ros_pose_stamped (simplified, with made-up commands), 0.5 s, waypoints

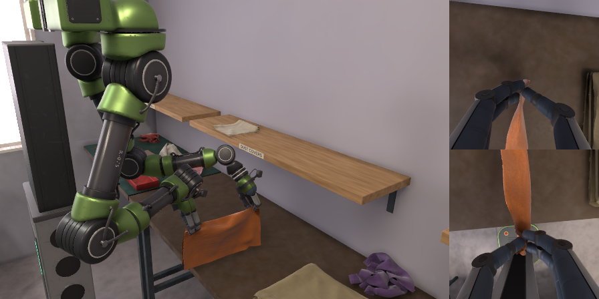R 278 -89 956, 21 0 -98, 0 -100 0, 0, tips 0 -7 143, 12 6 146, -12 9 145. L 549 -89 957, 37 0 -93, 0 -100 0, 0, tips 0 5 143, 12 -8 146, -12 -13 146. Base. Camera -208 -1018 1607, 52 79 -33, 83 -55 0
right_pose: {position: {x: 0.2778, y: -0.0888, z: 0.9562}, orientation: {x: 0.995, y: -0.001, z: 0.103, w: 0.001}}
right_gripper: {position: 0.0000}
right_thumb: {thumb_x: 0.0000, thumb_y: -0.0069, thumb_z: 0.1435}
right_index: {index_x: 0.0115, index_y: 0.0060, index_z: 0.1455}
right_middle: {middle_x: -0.0115, middle_y: 0.0086, middle_z: 0.1454}
left_pose: {position: {x: 0.5485, y: -0.0892, z: 0.9565}, orientation: {x: -0.982, y: 0.000, z: -0.191, w: 0.000}}
left_gripper: {position: 0.0000}
left_thumb: {thumb_x: 0.0000, thumb_y: 0.0051, thumb_z: 0.1433}
left_index: {index_x: 0.0115, index_y: -0.0077, index_z: 0.1464}
left_middle: {middle_x: -0.0115, middle_y: -0.0126, middle_z: 0.1455}
base: {forward: 0.0000, left: 0.0000, turn_left: 0.000}

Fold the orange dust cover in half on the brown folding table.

right_pose: {position: {x: 0.2817, y: -0.0582, z: 0.9416}, orientation: {x: 0.994, y: 0.000, z: 0.106, w: 0.009}}
right_thumb: {thumb_x: 0.0000, thumb_y: -0.0052, thumb_z: 0.1426}
right_index: {index_x: 0.0115, index_y: 0.0044, index_z: 0.1451}
right_middle: {middle_x: -0.0115, middle_y: 0.0084, middle_z: 0.1446}
left_pose: {position: {x: 0.5519, y: -0.0588, z: 0.9424}, orientation: {x: -0.982, y: -0.001, z: -0.189, w: -0.009}}
left_thumb: {thumb_x: 0.0000, thumb_y: 0.0026, thumb_z: 0.1425}
left_index: {index_x: 0.0115, index_y: -0.0030, index_z: 0.1445}
left_middle: {middle_x: -0.0115, middle_y: -0.0113, middle_z: 0.1451}
base: {forward: 0.0002, left: 0.0000, turn_left: 0.000}
